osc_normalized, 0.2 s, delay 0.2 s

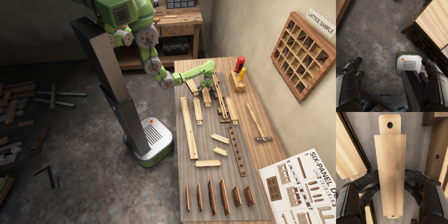R 442 -335 30, 0 -1 -100, 77 -64 1, 54, tips 18 -35 147, 18 35 147, -18 35 147, -18 -35 147. L 426 315 231, 0 0 -100, 0 -100 0, 126, tips 18 74 147, 18 -74 147, -18 -74 147, -18 74 147. Base. Camera -324 -901 989, 35 51 -78, 76 -64 -8

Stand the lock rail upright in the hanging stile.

[0.000, 0.000, 0.000, 0.000, 0.000, 0.000, 0.58, 0.000, 0.155, -0.061, 0.000, -0.201, -0.095, 0.000, -0.200, -0.094, 0.000, 0.201, -0.095, 0.000, 0.000, 0.000, 0.000, 0.000, 0.000, -1.00, 0.000, 0.000, 0.000, 0.000, 0.000, 0.000, 0.000, 0.000, 0.000, 0.000, 0.000, 0.000, 0.000, 0.000, 0.000]
